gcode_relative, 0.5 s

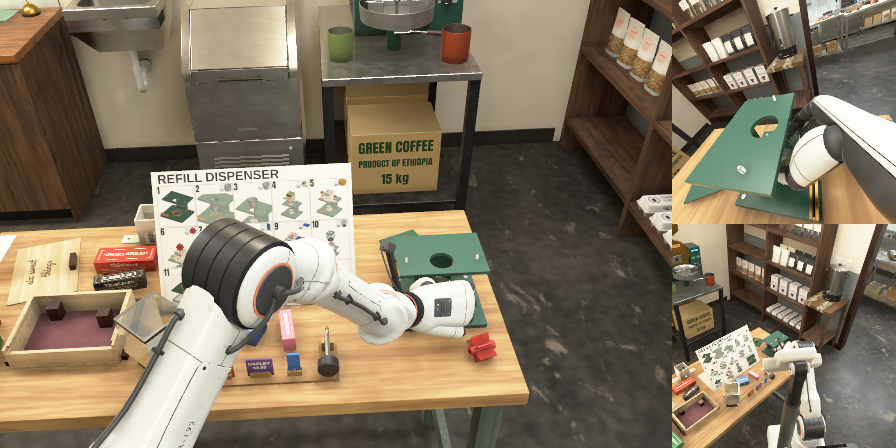R 864 47 52, 63 47 -62, 59 -81 -2, 30, tips 21 31 177, 21 101 178, 9 64 89, -14 61 79, -31 59 72. Base. Camera 22 -391 940, 61 52 -61, 63 -77 -3

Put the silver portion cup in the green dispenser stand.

G91 G1 X0.1 Y0.2 Z-5.4 A0.0 B0.0 C0.0 S31.4
M100 (thumb) -1.0 -18.4 3.3
M100 (index) -1.9 17.5 3.2
